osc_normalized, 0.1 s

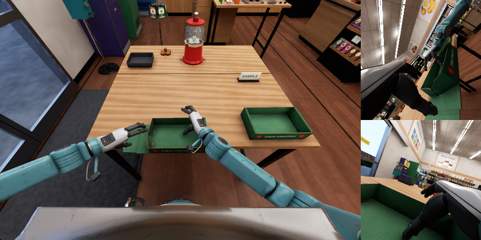R 488 -20 908, 47 49 -74, 84 3 55, 96, tips 15 -11 123, 21 106 124, 4 107 125. L 386 182 938, 50 -39 -78, -37 71 -59, 87, tips 15 4 124, 21 -98 126, 4 -98 125. Base. Head 0 54. Camera 119 0 1423, 59 0 -81, 0 -100 0

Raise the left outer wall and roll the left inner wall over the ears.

[0.000, 0.000, 0.000, 0.000, 0.000, 0.000, -1.00, 0.000, 0.000, 0.000, 0.000, 0.000, 0.000, 0.000, 0.000, 0.000, -0.078, 0.072, -0.019, 0.067, -0.050, 0.006, -0.83, 0.000, 0.000, 0.000, 0.000, 0.000, 0.000, 0.000, 0.000, 0.000, 0.000, 0.000, 0.000, 0.000, 0.000]
